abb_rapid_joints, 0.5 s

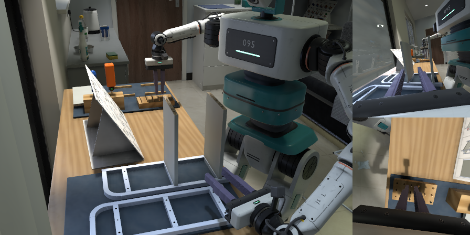R joints 92 141 -104 122 -98 80 -83, 94 -562 89, 0 0 -100, 90 -43 0, 18. L joints 69 46 -114 58 12 90 50, 448 171 145, -17 -99 3, -99 17 0, 45. Torso joints 353. Base. Camera 1010 672 675, -58 -70 -43, -77 64 0
T_ROB_R: MoveAbsJ [91.9,141.1,-104.3,121.9,-98.3,79.7,-83.0], vmax, fine, tool0;
T_ROB_R: g_MoveTo 17.9;
T_ROB_L: MoveAbsJ [69.2,46.0,-113.8,57.6,11.8,89.9,49.5], vmax, fine, tool0;
T_ROB_L: g_MoveTo 44.9;
Set_torso [352.7];
Set_base [0.0,0.0,0.0];

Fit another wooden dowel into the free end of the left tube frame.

T_ROB_R: MoveAbsJ [91.4,138.8,-110.1,119.9,-100.7,74.4,-82.4], vmax, fine, tool0;
T_ROB_L: MoveAbsJ [69.3,46.1,-113.8,57.5,11.8,90.0,49.6], vmax, fine, tool0;
Set_base [0.0,-0.1,0.0];
